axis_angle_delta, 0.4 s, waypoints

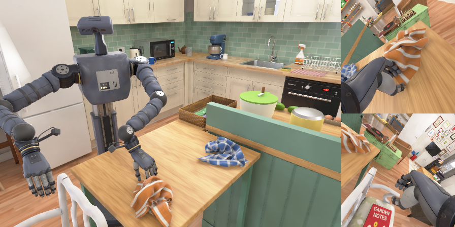R 628 -398 123, 17 3 -98, 97 16 18, 29, tips 15 25 124, 21 69 125, 4 69 125, -12 69 122, -28 71 109. L 649 -49 18, 3 -4 -100, -91 -41 -1, 31, tips 15 -24 125, 21 -69 126, 4 -70 125, -12 -70 122, -27 -72 109. Base. Camera 1397 -353 679, -79 47 -40, 52 85 -2

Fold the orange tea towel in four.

right position: 0.0 0.0 0.0; rotation: 0.91 -0.35 0.24 0.5; gripper: 2.8; thumb: 0.0 0.0 0.0; index: 0.0 0.0 0.0; middle: 0.0 0.0 0.0; ring: 0.0 0.0 0.0; little: 0.0 0.0 0.0
left position: 0.1 0.2 -0.6; gripper: 3.0; thumb: 0.0 0.0 0.0; index: 0.0 0.1 -0.1; middle: 0.0 0.0 0.0; ring: 0.0 0.0 0.0; little: 0.0 0.0 0.0
base: 0.0 0.0 0.0
